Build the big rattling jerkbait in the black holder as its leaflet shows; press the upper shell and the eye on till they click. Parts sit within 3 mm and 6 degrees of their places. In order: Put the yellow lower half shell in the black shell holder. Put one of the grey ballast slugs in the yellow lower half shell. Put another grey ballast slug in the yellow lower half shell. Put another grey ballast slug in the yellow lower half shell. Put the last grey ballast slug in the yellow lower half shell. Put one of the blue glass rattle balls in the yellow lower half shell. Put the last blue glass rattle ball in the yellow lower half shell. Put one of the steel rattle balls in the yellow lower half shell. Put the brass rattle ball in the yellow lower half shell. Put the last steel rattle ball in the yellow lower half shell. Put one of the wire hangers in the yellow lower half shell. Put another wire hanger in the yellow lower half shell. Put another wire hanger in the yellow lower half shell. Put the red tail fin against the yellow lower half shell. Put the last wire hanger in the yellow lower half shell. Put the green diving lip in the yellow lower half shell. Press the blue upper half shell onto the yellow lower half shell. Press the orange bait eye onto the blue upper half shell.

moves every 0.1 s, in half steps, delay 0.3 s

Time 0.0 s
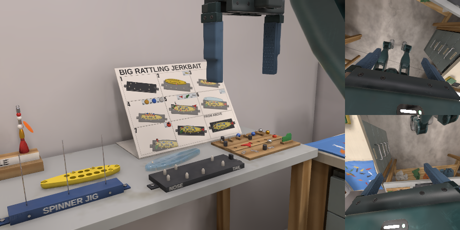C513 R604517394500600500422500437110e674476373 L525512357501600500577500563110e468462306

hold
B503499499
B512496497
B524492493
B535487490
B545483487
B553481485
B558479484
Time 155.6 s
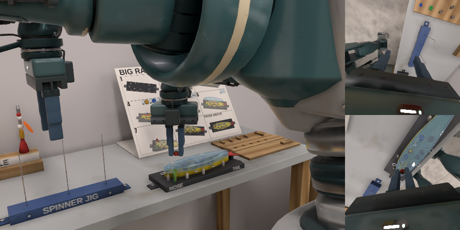C513 R500569430501600499599499484013e569522456 L444537379500600500447500585063e427484306

hold
R500506500
R500514498500500498500
R500516498
R498514500
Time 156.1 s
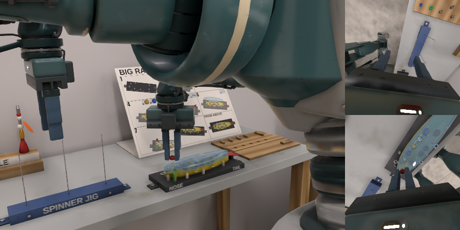C513 R498570429501600499599499485013e567523455 L444537379500600500447500585063e427484306

hold
hold
R500502500
hold
hold
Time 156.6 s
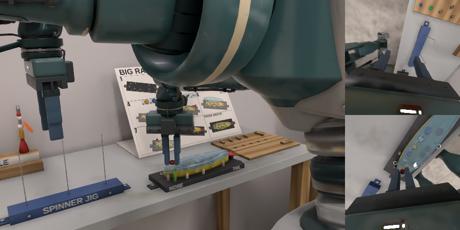C513 R498573429502600499599498484013e567524454 L445537379500600500447500585063e427484306

R500504500
hold
R500506500
hold
hold
R500504500
R500502500500500500515
R500502500500500500508
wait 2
R500500500
R500492500
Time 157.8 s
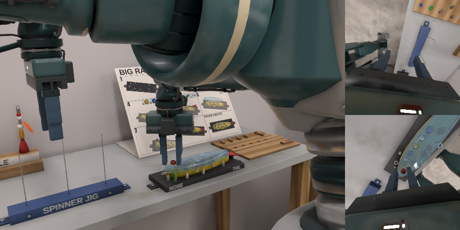C513 R498573429501600499599499484028e567524455 L444537379500600500447500585063e427484306

R502478500
R506458501
R514442503500500500540
R533436507500500500540e520454531
R552438513500500500540e540436543
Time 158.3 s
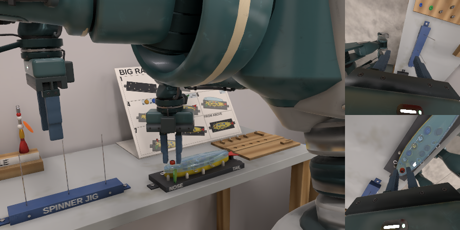C513 R498571429501600499599498485021e567523455 L444537379500600500447500585063e427484306

R568444517500500500540e556438543
R576448516498500500539e564454534
R583450516e571448532
R580452517e572450526
R572456515
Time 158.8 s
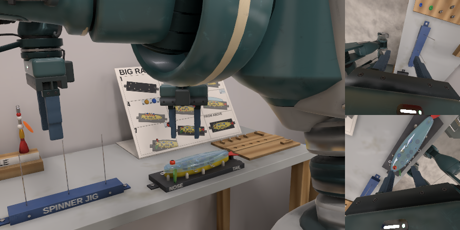C513 R509555431501600500599499485050e575511463 L444537380500600500447500585063e427484306

R563462513
R545472510
R527482506
R512494503
R504498501
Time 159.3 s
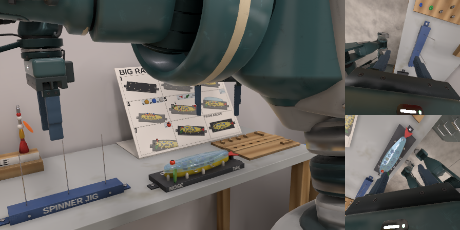C513 R529543434501600499599499485080e593501469 L445537379500600500447500585063e427484306

hold
hold
hold
hold
hold
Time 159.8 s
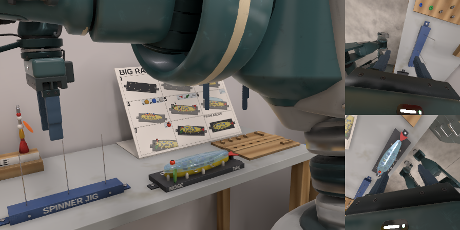C513 R532541435501600499599499485080e597500469 L444537379500600500447500585063e427484306

hold
hold
hold
hold
hold
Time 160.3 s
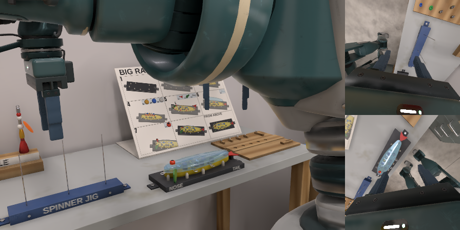C513 R532541435501600499599499485080e597500469 L444537379500600500447500585063e427484306

done
